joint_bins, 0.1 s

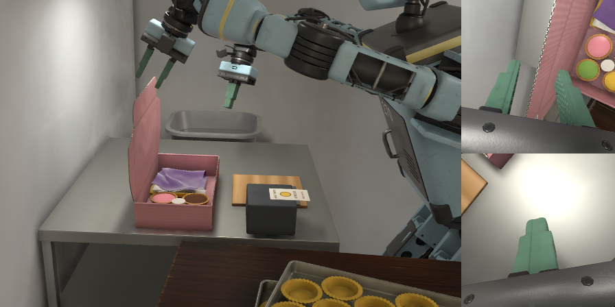R joints 131 49 -105 104 101 -60 -2, 546 -186 175, 25 34 -91, 82 -57 1, 0. L joints 131 13 -89 49 84 -82 -55, 722 146 319, 47 -1 -88, -88 0 -47, 39. Torso joints 433. Base. Camera 509 1333 580, 2 -94 -35, -100 -3 3

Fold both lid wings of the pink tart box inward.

128 128 128 128 128 128 128 0 127 128 128 128 127 129 128 90 128 128 128 128
